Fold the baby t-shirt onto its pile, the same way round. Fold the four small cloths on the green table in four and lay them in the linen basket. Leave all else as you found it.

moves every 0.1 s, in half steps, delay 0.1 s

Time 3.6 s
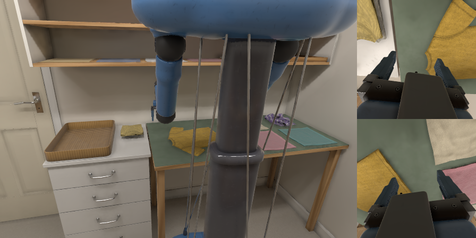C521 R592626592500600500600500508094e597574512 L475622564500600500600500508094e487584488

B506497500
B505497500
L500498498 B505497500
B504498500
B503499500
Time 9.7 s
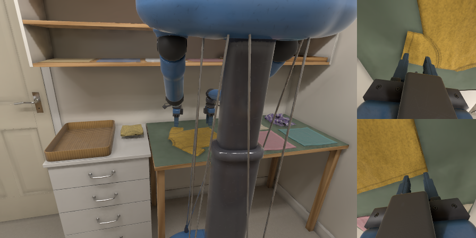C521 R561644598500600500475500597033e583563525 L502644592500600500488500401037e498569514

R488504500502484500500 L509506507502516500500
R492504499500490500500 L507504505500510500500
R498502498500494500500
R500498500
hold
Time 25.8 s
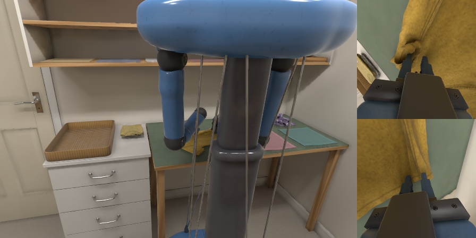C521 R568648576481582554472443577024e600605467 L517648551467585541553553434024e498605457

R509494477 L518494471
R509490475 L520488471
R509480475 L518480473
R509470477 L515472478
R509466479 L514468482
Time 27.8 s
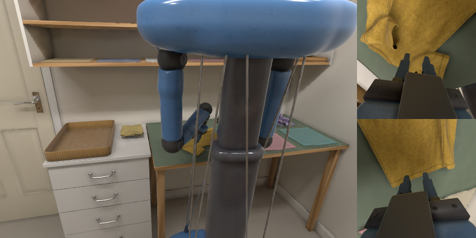C521 R575643556490595528468470590031e601605465 L529643527482596520570527434032e495606452

R507508479481500493500 L512510470486494488500
R509508479481500495500 L512508470486494486504
R509508481481500495500 L512508470488492486500
R509508479481500493503 L512508470488492488500
R509508479481500493500 L512508470488492488500
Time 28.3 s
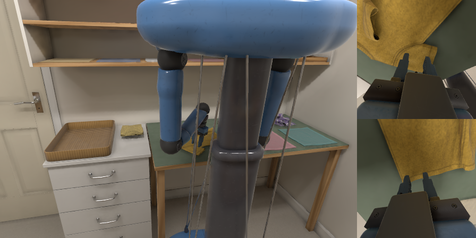C521 R577645551496599510467489594031e600605470 L532645519494600507577510437036e493606449

R507510481483500492500 L512510470488494488500
R506518483 L511518478493496493500
R504526485 L510526488
R503524492 L505524495
R502518498 L502518498
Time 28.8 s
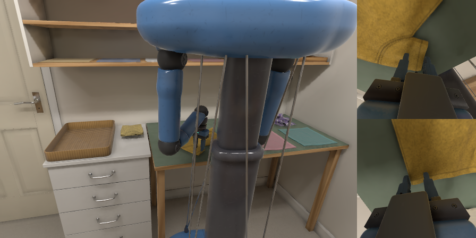C521 R579650546500600500467500594034e600605469 L535650513500600500580500439036e492605447

R500514500 L500514500
R500510500 L500510500
R500506500 L500506500
R500506500 L500504500
R500506500498500500500
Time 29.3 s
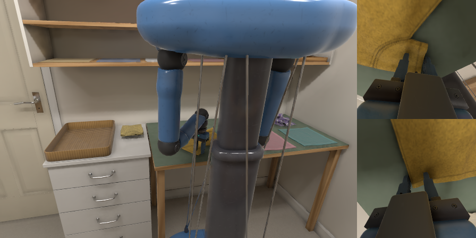C521 R579653546500600501467499594033e600605469 L535653513500600501580500439036e492605447

hold
hold
R500504500500500500496 L500504500498500498497
hold
L500502500
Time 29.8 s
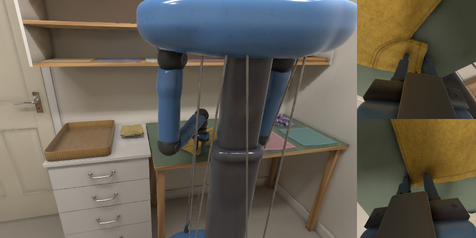C521 R579653546500600501467499594033e600605469 L535653513500600500580500439036e492605447

hold
hold
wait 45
R500504500498500500496 L500502500500500500495
L498502502
R498504502498500498492 L496504503500500500490
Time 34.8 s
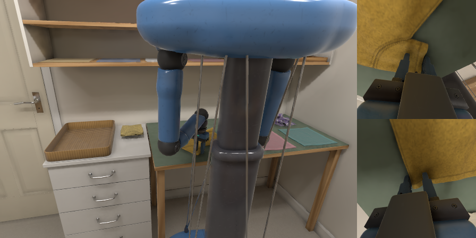C521 R579653546499600501467499594029e600605469 L535653513500600500580500439033e492605447

R499504504 L495502505
R499504504498500500496 L495502505498500500495
R499504504
R499504504500500500496 L496502503500500500496
R499504506 L495504505
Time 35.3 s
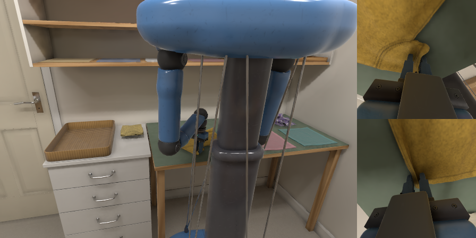C521 R579653547500600500467500594013e599605471 L534653514500600500580500439015e492605447

R499504504498500500496 L495504505500500498495
R497504506 L493502505
R497504506500500500497 L495502505500500500497
R497504506 L495504505
R499504504 L495504505
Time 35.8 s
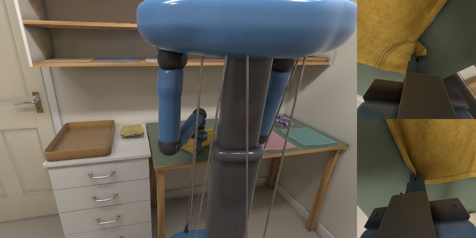C521 R578653548500600500467500594003e599605472 L533653515501600500580500439005e492605447

R499504506 L495502505
L495504505
hold
R499504504
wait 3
R499506504
Re500492500 Le500492500
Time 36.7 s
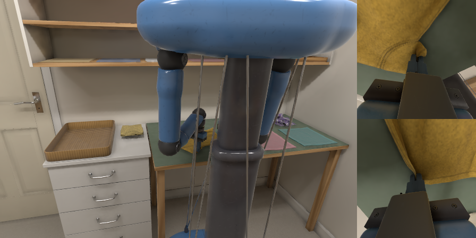C521 R578653549500600500467500594003e599605472 L532653515501600500579500439005e492605447

Re500482498 Le500482498
Re500474498 L496506503e500474498
Re500468498 Le500468498
Re500466498 Le500466498
Re500466498 Le500466498
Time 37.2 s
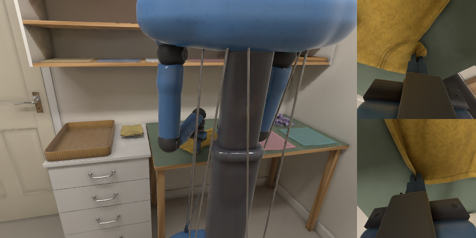C521 R578653549500600500467500594003e599597472 L532653515501600500579500439005e492598446

Re500468500 L498504502e500468500
Re500472500 Le500472500
R499504504
Re500492500 L498502502e500492500
hold
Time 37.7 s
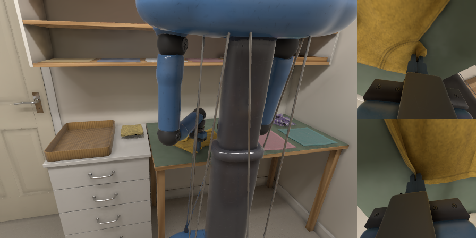C521 R578653549500600500467500594003e599592472 L532653515501600500580500439005e492592446

hold
hold
hold
R499502504 L497494505500506500500
R497498505 L495486509500510500500
R497494506 L497482510500512500500
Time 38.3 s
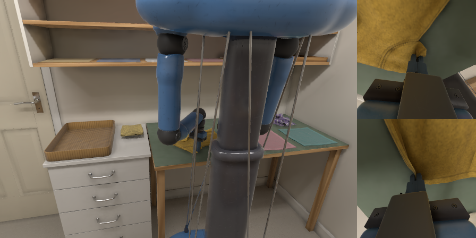C521 R578653549500600500467500594003e599591472 L531652516500600500578500437004e492592446

R499492506 L497478510500512500500
R499490504 L496476513498514500500
R499488504 L496476515500514500500
R497488506 L494476515500514502500
R497490508 L492476517500514502500
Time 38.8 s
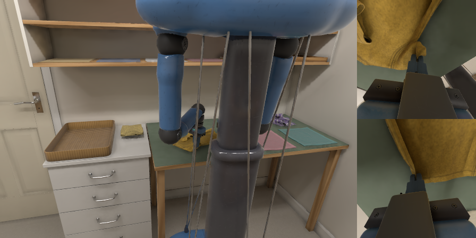C521 R578651550500600500467500594003e599591473 L531647519501600500570500429004e493592448

R497490508 L491478523500516500500
R497490508 L491478525500516500500
R495490511 L492478527500516500500
R495492511498498498500 L490480528500516500500
R495492511494498497500 L488482528500516500500
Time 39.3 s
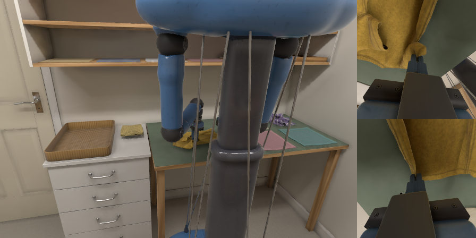C521 R577648553500600500467500594003e598591476 L528640525500600500559500419004e496592453

R495492511489500495500 L488484530500518500500
R496494513487500496500 L488488532500518500500
R496496513487500496500 L489490534498516500500
R496496515487500496500 L487494534492516501500
R496496515487500496500 L489496534488518500500
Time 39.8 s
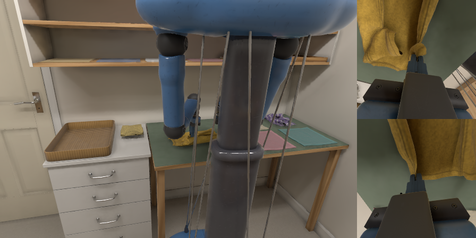C521 R575646557504599489466511593003e595588487 L525636535500600498543498410004e499591463

R496498513487500494500 L489498534486518500500
R495498511487500494500 L488500532484516500500
R495500511487500496500 L488504530484516498500
R495502511487500496500 L488506528486516498500
R495502511487500496500 L489508526485516496500
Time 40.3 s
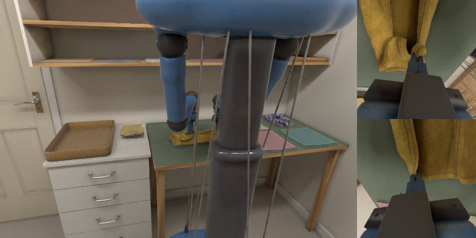C521 R574646560508597478467524591003e592584496 L522637543500599485529486405004e502589476

R495502511489500495500 L491512523485516496500
R497504508489500495500 L491514521486514498500
R497506506489500495500 L493514519488514498500
R497506506489500495500 L494514517487514496500
R499506506489500495500 L494516515487514496500
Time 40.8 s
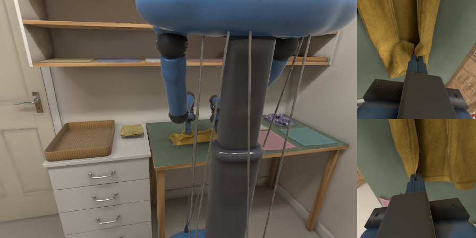C521 R573648563512593466468536588003e588577508 L519641550499595470513470405004e503583491

R499506504490500497500 L496518513487512496500
R499506504492500497500 L497518510489512495500
R498506502492500497500 L497516508489512495500
R498504502492500497500 L497514506491510495500
L498506502495504497500
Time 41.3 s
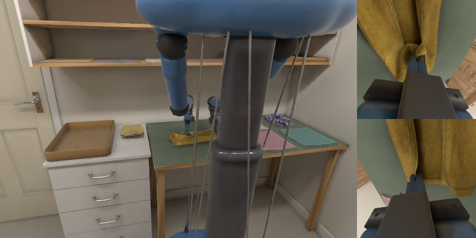C521 R573649564515589457470546584003e585569518 L518645553499591459500459409004e504577501

L500502500
hold
hold
hold
hold
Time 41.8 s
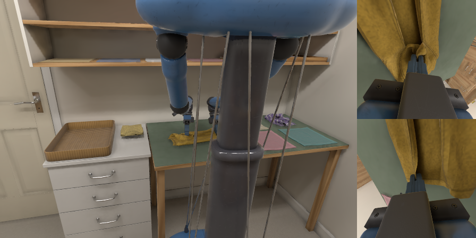C521 R573649564516588456470547583003e585569518 L518646554499591458499458409004e504576502

R499502504504500501500 L499498504
R497500506508500503500 L497498506
R497500506508500503500 L497498506
R497500508508500503500 L499500504
R497500508510500503500 L497500506
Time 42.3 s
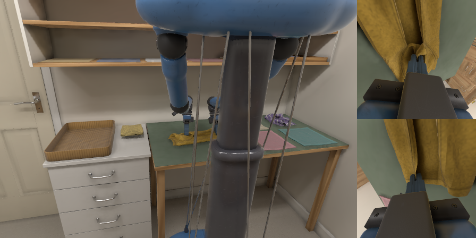C521 R572650565514591461469541586003e586571515 L518646555499591458499458409004e504575503

R497500508510500503511 L497498506500500500510
R497498505 L499496504
R500496500500500500521 L500496502500502500520
R500494500500500500500 L500494500
R500494500 L500494498
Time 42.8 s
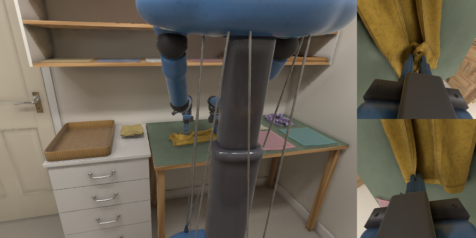C521 R572649567513593466469536588003e586573513 L517645556499591458499458409024e504575504

hold
R500498500 L500498502
R499498504502500502500 L499498508
R497498508504500501500 L498498514
R495498511504500501500 L497500519
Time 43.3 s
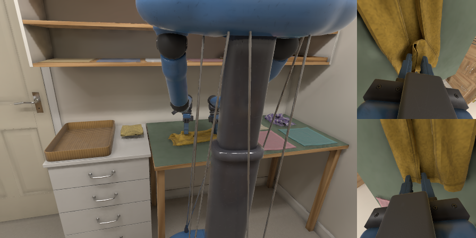C521 R571649567512594467468535588024e587574512 L517645557499591458498458409024e504573506

R494496513504498501500 L495498525
R494494515506500503500 L496492527
R494488515508500503500 L496486527
R494476517511500505500 L496478527
R493464521515500506500 L495470525
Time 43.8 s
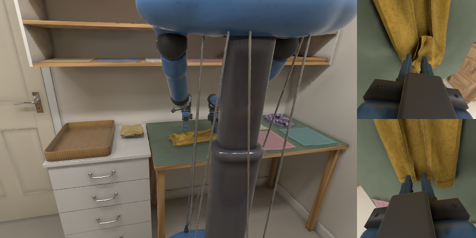C521 R570646571510596473467529590024e587574512 L516643564499591458498458409024e505566514

R493462519517500506500 L495468521
R494466515515500506500 L496470517
R495480509509500505500 L499482510
R498494502
L500498500
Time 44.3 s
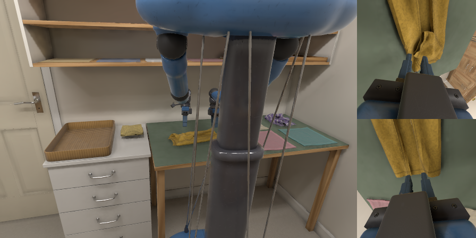C521 R568638576505599485466516593024e588577508 L515636569499591458498458409024e505563517

hold
hold
R502496498502506500500 L502498500502502498500
R501494496502514502503 L506494501506508497500
R503492492503524504500 L510490503510512497500
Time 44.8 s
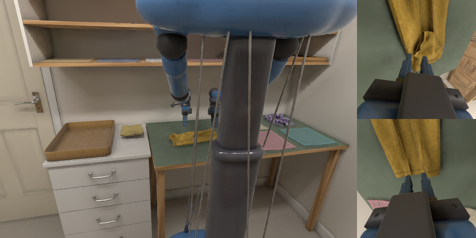C521 R568638576505599486469515594024e589578507 L516636569499591459497459409024e505565516

R504490487505530503500 L513488504511516494503
R506488487505532503500 L517488506511518494500
R507488489505532503500 L519488505511518494504
R505488491505532503500 L519488505511516494500
R505488489505532503503 L519490505511516494505
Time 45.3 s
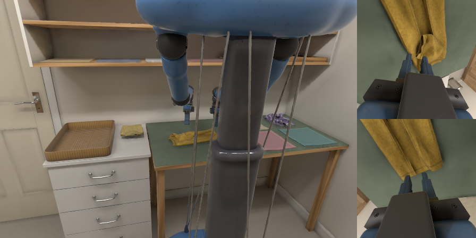C521 R570635573498599489494511599027e591581502 L520633570498595468482468407024e506569511

R505488489505532505500 L521490507511518492500
R504488487505532505500 L523488507511518492500
R505488489505532503500 L523488507511518494500
R505488489503532504500 L525490509511516494500
R505488489503532504500 L525492509511516494503
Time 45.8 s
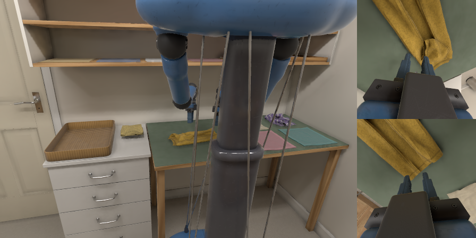C521 R571632570491600496528506596030e594585494 L526629573500598480463481409029e508572507

R505488489505532503504 L525492509511518494500
R505488489505532503500 L525490509511518494500
R505488489505532505505 L527490508511518494500
R505488489505532505500 L530492510507520495500
R505488489505532503500 L532492510502520498500
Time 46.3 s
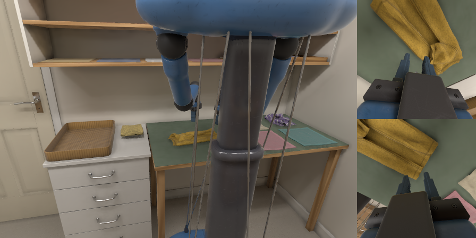C521 R572629567487599503553504584035e596587489 L533627575503599489449492415032e510574504

R505488489505532503500 L534492509500520500503
R503488492505532503500 L534492509502522502500
R505490489505532503503 L536492511502522502500
R505488489505532505504 L538492513502522500504
R505488489503532506500 L538492513500522500500
